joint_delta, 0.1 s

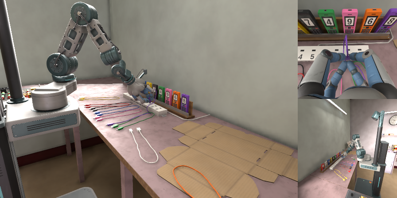R joints -55 97 23 134 -26 -10 98, 557 -29 79, 67 -1 -75, -55 -69 -47, 9, tips 0 -19 156, 21 0 156, 0 9 152, -10 0 152. Torso joints 579. Base. Camera -40 -921 416, 54 79 -30, 83 -56 1

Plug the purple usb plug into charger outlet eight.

R492436521472556475595491t500513493i474501485m500488492r512500492
